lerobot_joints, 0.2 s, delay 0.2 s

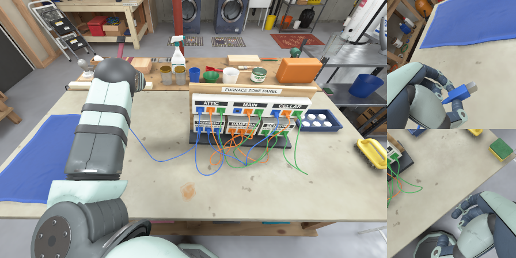R joints 152 55 37 83 74 -50 -8, 464 -332 347, -20 80 -57, 58 -38 -72, 20, tips 14 17 90, 14 62 92, 5 37 62, -8 34 56. L joints 118 27 -24 67 33 -57 110, 403 604 132, 18 15 -97, 97 -20 15, 3, tips 15 -26 90, 16 -47 92, 6 -38 53, -8 -37 46. Torso joints 827. Base. Head 31 49. Camera 122 40 677, 56 34 -75, 52 -86 0
{"right_j1.pos": 152.2, "right_j2.pos": 55.0, "right_j3.pos": 37.1, "right_j4.pos": 83.3, "right_j5.pos": 74.0, "right_j6.pos": -49.6, "right_j7.pos": -7.9, "right_grip.pos": 25, "right_thumb_x.pos": 13.8, "right_thumb_y.pos": 16.9, "right_thumb_z.pos": 90.2, "right_index_x.pos": 13.7, "right_index_y.pos": 61.8, "right_index_z.pos": 91.7, "right_middle_x.pos": 5.4, "right_middle_y.pos": 36.8, "right_middle_z.pos": 62.2, "right_ring_x.pos": -8.1, "right_ring_y.pos": 33.8, "right_ring_z.pos": 55.7, "left_j1.pos": 117.9, "left_j2.pos": 27.4, "left_j3.pos": -24.5, "left_j4.pos": 66.9, "left_j5.pos": 32.5, "left_j6.pos": -56.9, "left_j7.pos": 110.4, "left_grip.pos": 4, "left_thumb_x.pos": 14.7, "left_thumb_y.pos": -26.4, "left_thumb_z.pos": 90.3, "left_index_x.pos": 16.5, "left_index_y.pos": -47.4, "left_index_z.pos": 92.3, "left_middle_x.pos": 5.7, "left_middle_y.pos": -37.6, "left_middle_z.pos": 52.6, "left_ring_x.pos": -8.3, "left_ring_y.pos": -36.5, "left_ring_z.pos": 46.5, "t1.pos": 826.6, "forward.pos": 0.0, "left.pos": 0.0, "turn_left.pos": 0.0, "pan.pos": 31.1, "tilt.pos": 48.8}

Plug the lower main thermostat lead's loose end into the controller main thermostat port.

{"right_j1.pos": 152.2, "right_j2.pos": 55.0, "right_j3.pos": 37.1, "right_j4.pos": 83.3, "right_j5.pos": 74.0, "right_j6.pos": -49.6, "right_j7.pos": -7.9, "right_grip.pos": 24, "right_thumb_x.pos": 13.8, "right_thumb_y.pos": 16.7, "right_thumb_z.pos": 90.2, "right_index_x.pos": 13.9, "right_index_y.pos": 61.5, "right_index_z.pos": 91.9, "right_middle_x.pos": 5.4, "right_middle_y.pos": 36.8, "right_middle_z.pos": 61.5, "right_ring_x.pos": -8.1, "right_ring_y.pos": 33.8, "right_ring_z.pos": 55.8, "left_j1.pos": 123.5, "left_j2.pos": 31.2, "left_j3.pos": -26.8, "left_j4.pos": 62.3, "left_j5.pos": 24.7, "left_j6.pos": -65.1, "left_j7.pos": 97.9, "left_grip.pos": 0, "left_thumb_x.pos": 15.7, "left_thumb_y.pos": -34.3, "left_thumb_z.pos": 86.5, "left_index_x.pos": 17.3, "left_index_y.pos": -38.7, "left_index_z.pos": 87.2, "left_middle_x.pos": 5.7, "left_middle_y.pos": -37.6, "left_middle_z.pos": 52.5, "left_ring_x.pos": -8.3, "left_ring_y.pos": -36.6, "left_ring_z.pos": 46.4, "t1.pos": 826.6, "forward.pos": 0.1, "left.pos": 0.1, "turn_left.pos": 0.0, "pan.pos": 31.0, "tilt.pos": 48.8}
